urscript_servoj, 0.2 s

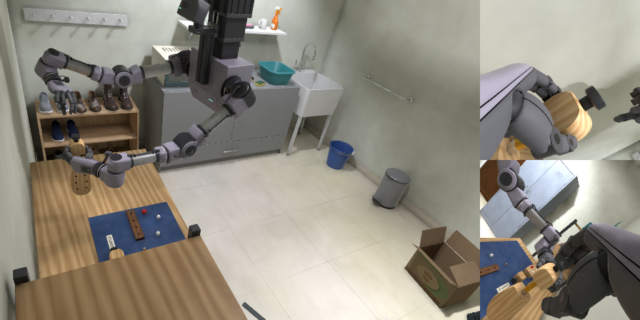R joints 73 11 41 74 -111 -86, 664 -179 472, 11 48 -87, -23 86 45, 54, tips 15 12 125, 24 81 126, 5 81 126, -11 40 66, -27 38 60. L joints 48 -4 45 88 -63 5, 691 -28 377, -22 -97 6, -98 22 0, 50, tips 15 -15 124, 24 -81 126, 5 -80 125, -12 -43 56, -28 -40 51. Torso joints 626. Base. Camera 1080 1206 1200, -63 -56 -54, -73 66 18
servoj([1.2656, 0.1908, 0.7166, 1.2928, -1.9296, -1.4957]) # right
rq_move(112) # right
set_thumb([0.015, 0.012, 0.125]) # right
set_index([0.024, 0.081, 0.126]) # right
set_middle([0.005, 0.081, 0.126]) # right
set_ring([-0.011, 0.040, 0.066]) # right
set_little([-0.027, 0.038, 0.060]) # right
servoj([0.8446, -0.0652, 0.7939, 1.5437, -1.0938, 0.0917]) # left
rq_move(122) # left
set_thumb([0.015, -0.015, 0.124]) # left
set_index([0.024, -0.081, 0.126]) # left
set_middle([0.005, -0.080, 0.125]) # left
set_ring([-0.012, -0.043, 0.056]) # left
set_little([-0.028, -0.040, 0.051]) # left
set_torso([0.626])
set_base([0.000, 0.000, 0.0000])

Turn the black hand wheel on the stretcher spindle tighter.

servoj([0.8449, -0.0655, 0.7953, 1.5431, -1.0935, 0.0934]) # left
rq_move(162) # left
set_thumb([0.020, -0.051, 0.113]) # left
set_index([0.023, -0.064, 0.123]) # left
set_middle([0.004, -0.062, 0.120]) # left
set_base([-0.003, -0.004, -0.0061])
